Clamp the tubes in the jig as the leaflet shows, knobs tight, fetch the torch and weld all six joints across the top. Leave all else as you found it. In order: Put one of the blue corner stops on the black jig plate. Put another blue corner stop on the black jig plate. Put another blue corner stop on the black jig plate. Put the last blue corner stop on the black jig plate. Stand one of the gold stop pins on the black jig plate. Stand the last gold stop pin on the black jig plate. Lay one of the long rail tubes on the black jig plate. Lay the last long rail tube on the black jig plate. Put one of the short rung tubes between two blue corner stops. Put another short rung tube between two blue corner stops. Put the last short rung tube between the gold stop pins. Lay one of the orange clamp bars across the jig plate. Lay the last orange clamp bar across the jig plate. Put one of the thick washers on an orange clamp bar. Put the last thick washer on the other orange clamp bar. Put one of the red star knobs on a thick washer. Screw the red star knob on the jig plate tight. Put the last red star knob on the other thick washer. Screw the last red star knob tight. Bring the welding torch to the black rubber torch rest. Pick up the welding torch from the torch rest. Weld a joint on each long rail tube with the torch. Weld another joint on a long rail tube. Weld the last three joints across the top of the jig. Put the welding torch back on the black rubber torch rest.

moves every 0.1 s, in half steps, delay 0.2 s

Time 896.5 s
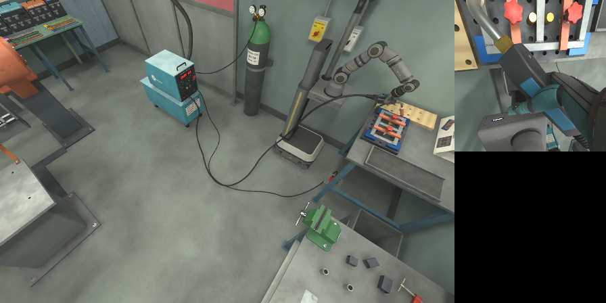C556 R776744534489550586480583449050t528509607i520608594m504537580e739670566

hold
Ri500503498
Ri501505496
Ri501505496
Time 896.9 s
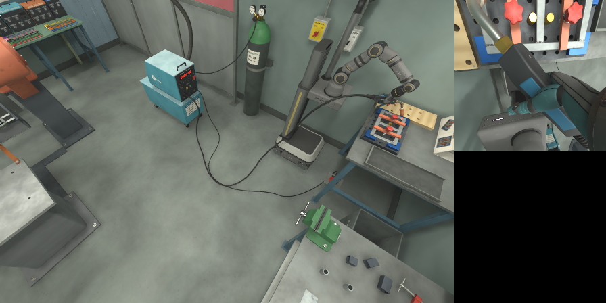C556 R776744534489550586480583449050t528509607i520608594m504537580e739670566

Ri501501499
Ri500495504
Ri500493506
hold
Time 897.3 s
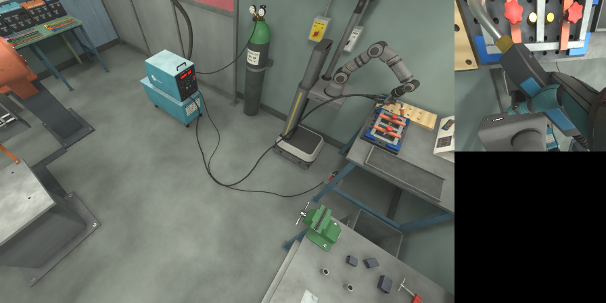C556 R776744534489550586480583449054t528510607i521615588m504537580e739670566

hold
hold
hold
R498478499
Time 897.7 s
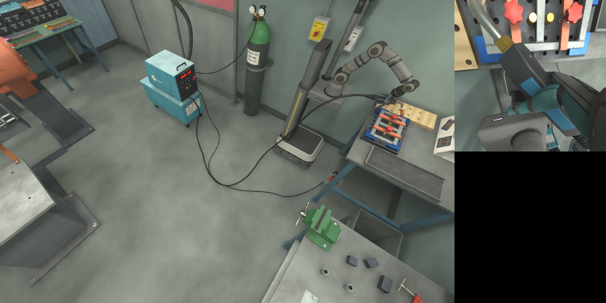C556 R776744534489550586480583449052t528509607i520612591m504537580e739670566

R498460499
R498440499
R500430500
R500434500
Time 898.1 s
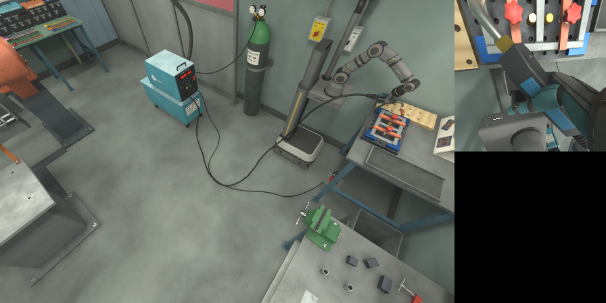C556 R776742534489550586480583448052t528509607i520612591m504537580e738669566

R500444500
R500462500
R500478500501502514500
hold
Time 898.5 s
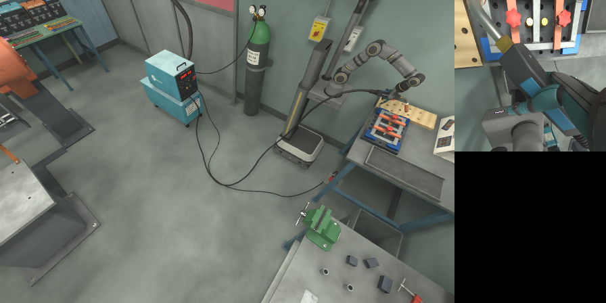C556 R776732534489551586480583448052t528509607i521612591m504537580e736668567

hold
hold
hold
hold
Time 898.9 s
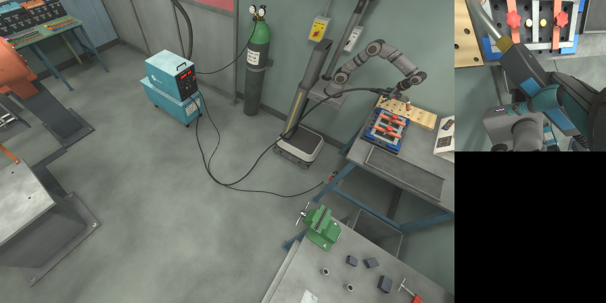C556 R776730534489551586480583448052t528509607i521612591m504537580e735668568

hold
B500493500
B500479500
B500463500
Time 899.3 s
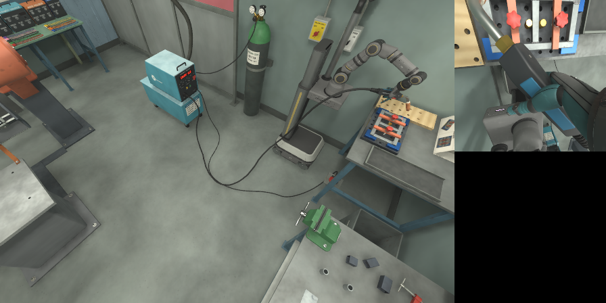C556 R776730534489551586480583448052t528509607i521612591m504537580e735668567

B500450500
B499442500
B499439500
B499441500
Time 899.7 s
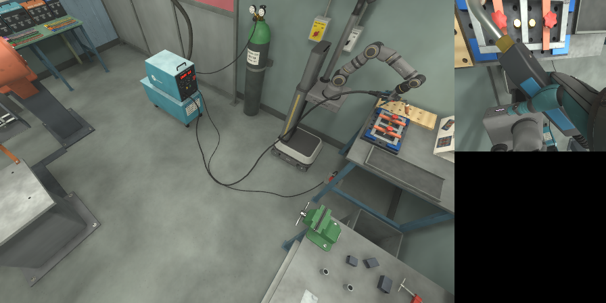C556 R766730522489551586480583448052t528509607i521612591m504537580e724668553

B500449500
B500461500
B500477500
hold
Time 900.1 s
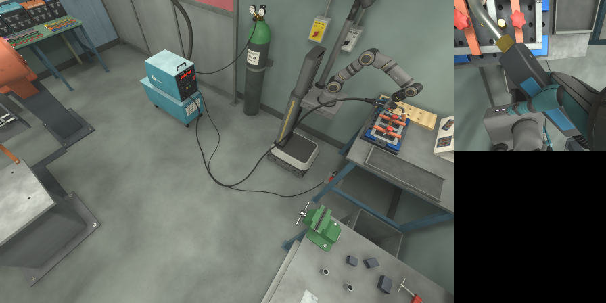C556 R751730504489550586479583449052t528509607i521612591m504537580e711668537

hold
hold
hold
hold
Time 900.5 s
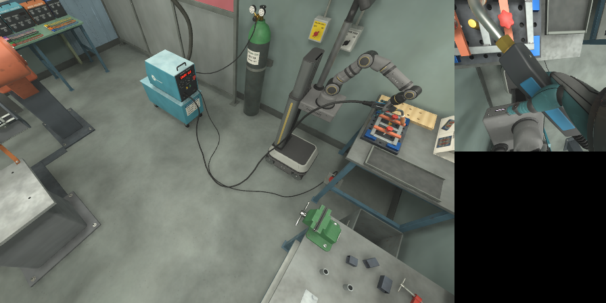C556 R750730502489551586479583448052t528509607i521612591m504537580e709668535

hold
R501496498
hold
hold
